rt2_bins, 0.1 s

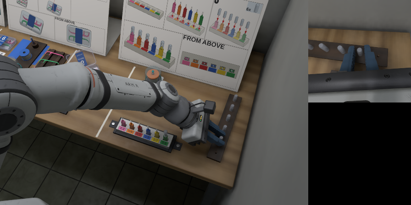R 253 -617 30, -22 -70 -67, -95 30 0, 18. Base. Camera -64 -426 741, 54 -2 -84, -10 -99 -3

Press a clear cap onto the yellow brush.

0 128 128 128 128 128 128 255 128 128 128
